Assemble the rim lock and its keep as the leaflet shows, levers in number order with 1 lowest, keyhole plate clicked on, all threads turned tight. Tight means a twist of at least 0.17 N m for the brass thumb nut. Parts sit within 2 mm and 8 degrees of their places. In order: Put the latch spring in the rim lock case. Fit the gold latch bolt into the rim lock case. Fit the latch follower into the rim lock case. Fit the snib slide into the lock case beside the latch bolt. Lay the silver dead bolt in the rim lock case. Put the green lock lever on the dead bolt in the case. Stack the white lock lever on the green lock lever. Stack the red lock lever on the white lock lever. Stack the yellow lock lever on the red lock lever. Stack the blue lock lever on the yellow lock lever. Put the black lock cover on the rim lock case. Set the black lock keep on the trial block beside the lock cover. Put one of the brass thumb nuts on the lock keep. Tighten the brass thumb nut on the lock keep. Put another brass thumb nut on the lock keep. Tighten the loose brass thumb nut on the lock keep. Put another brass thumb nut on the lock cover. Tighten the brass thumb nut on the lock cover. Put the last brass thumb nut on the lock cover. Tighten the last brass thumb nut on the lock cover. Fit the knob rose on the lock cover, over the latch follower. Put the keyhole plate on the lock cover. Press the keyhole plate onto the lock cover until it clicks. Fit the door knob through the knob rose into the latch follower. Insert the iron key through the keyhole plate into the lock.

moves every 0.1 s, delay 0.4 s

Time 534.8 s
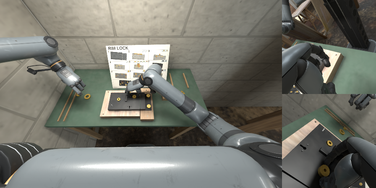C556 R484631333496600500400496498028t517524624i525568625m506569625r487540566e575606279 L408611330500600500418500557021t517479607i526428609m506457574r487460566e378523270

R511501524
R498501530t500499500
R483501519500500500500m500491498
R481500498i499494499m500498500
R489500475i500498499
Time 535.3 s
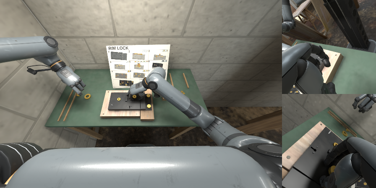C556 R489631328495600500400495497028t518527623i525568625m506576626r487540566e580607275 L408611330500600500418500557021t517479607i526428609m506457574r487460566e378523270

R503500470m500501500
R518501480t504505500i500501500m500501500
R521501503t503506500
R511501525
R497501530t501500500m500494499e487496516
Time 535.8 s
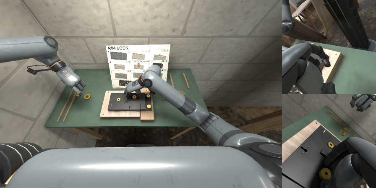C556 R484631328496600500400496497032t513519624i525567624m506567625r487540566e575606278 L408611329500600500418500557021t517479607i526428609m506457574r487460566e378523269

R483501519t500499500m500491498
R481501498i499494499m500498499
R489501475t499499500i500498500
R503501470m500501500
R518501480t505505500
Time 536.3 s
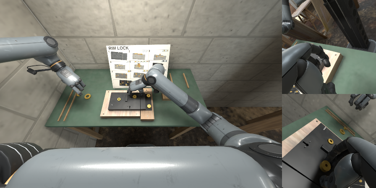C556 R487631334496600500400496497027t518526623i526571625m506569625r487540566e578606278 L408611329500600500418500557021t517479607i526428609m506457574r487460566e378523269

R521501502t504506500
R511501524t502503500
R497501530t500501500
R483501519t500499500m500491498
R481501498m500497500
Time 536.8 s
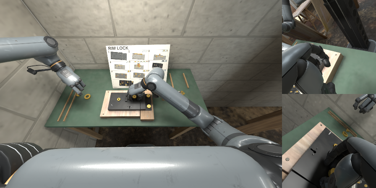C556 R488631326495600500400495497028t516525624i525568625m506572625r487540566e579607275 L408611330500600500418500557021t517479607i526428609m506457574r487460566e378523270

R489501475t499499500m500500501
R503501470
R518501480t505505500m500501500
R521501503t505506500
R511501524e498496508
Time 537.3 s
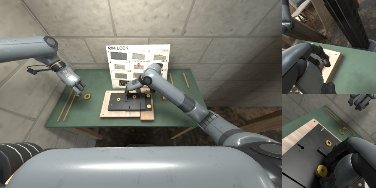C556 R484631332496600500400496497028t514523624i525568625m506567624r487540566e575605280 L408611329500600500418500557021t517479607i526428609m506457574r487460566e378523269

R497501530t501500500m500493498
R483501519t499499500m500491498
R481501498m500498500
R489501475
R503501471m500501500
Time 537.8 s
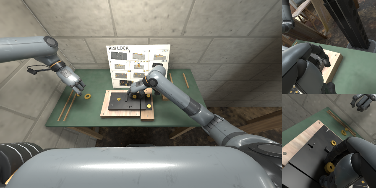C556 R489631331495600500400495497029t518527624i526573626m506572626r487540566e580606277 L408611330500600500418500557021t517479607i526428609m506457574r487460566e378523270

R517501480
R521501502t504505499
R511501524t503502499
R497501530t501501500
R483501519t500499500m500491498
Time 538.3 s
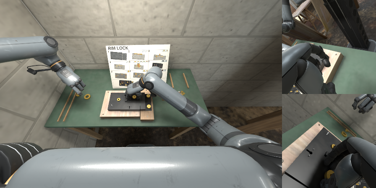C556 R485631326496600500400496497028t515523624i525568625m506568625r487540566e577607277 L408611329500600500418500557021t517479607i526428609m506457574r487460566e378523269

R481500498m500497500
R488500475t499499500m500499500
R503500471m500501500
R518501480t504505500
R521501503t504506500
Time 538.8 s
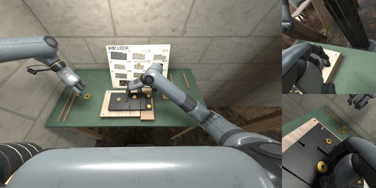C556 R485631333496600499400496497026t518525623i525568625m506567624r487540566e576605280 L408611329500600500418500557021t517479607i526428609m506457574r487460566e378523269

R511501525e498496508
R497501530t500501500
R483501519t499499500m500491498
R481501498i499494499m500498500
R489500475i500498499
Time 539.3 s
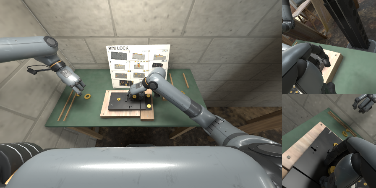C556 R489631328495600500400495497030t517526624i525568625m506576626r487540566e581606276 L408611330500600500418500557021t517479607i526428609m506457574r487460566e378523270

R503501470m500501500
R517501480i500501500
R521501503t504505500
R511501525t503503500
R505501530t501501500
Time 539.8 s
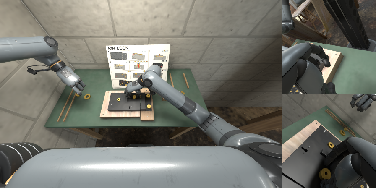C556 R484631328496600500400496497031t512520624i525567624m506567625r487540566e576606278 L408611329500600500418500557021t517479607i526428609m506457574r487460566e378523269

R504501519t499499500m500491498
Ri499491499m500497500
Ri499489498m500499500
Ri499488498m500501500
R498501500i499486498
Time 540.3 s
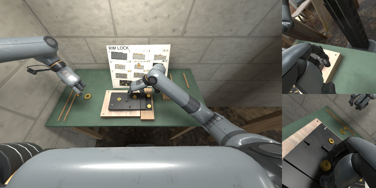C556 R490631333495600500400495497029t518527624i526576626m506569625r487540566e580605278 L408611330500600500418500557021t517479607i526428609m506457574r487460566e379523269

R486501501i499485497
R479501496t500499500i499485497
R485501480
R498501471t500501500i500503501
R514501477i501507502
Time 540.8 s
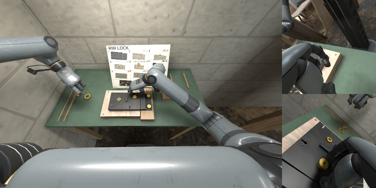C556 R488631334496600500400496498028t517525624i526571625m506568624r487540566e579605279 L408611330500600500418500557021t517479607i526428609m506457574r487460566e378523270

R521501494t505507500i501507502e513502487 L500499498
R515501518t504504500
R502501530t502501500i500502500
R487501523t500499500m500491498
R480501506i500495499
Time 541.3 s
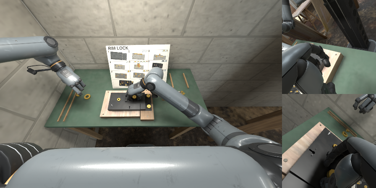C556 R486631326496600500400496497026t515524624i525564624m506568624r487540566e579607276 L408611329500600500418500557021t517479607i526428609m506457574r487460566e378523269

R486501482t499499500m500499500
R499501470t499501500m500501500
R514501476
R521501495t505506499 L500499499
R514501519t503503499
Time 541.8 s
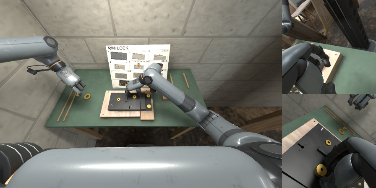C556 R484631332496600500400496497028t516524624i525568625m506567624r487540566e575605280 L408611329500600500418500557021t517479607i526428609m506457574r487460566e378523269

R502501531t501501500
R488501523t500499500m500491498
R480500505
R485500481t499499500m500499500
R498500470
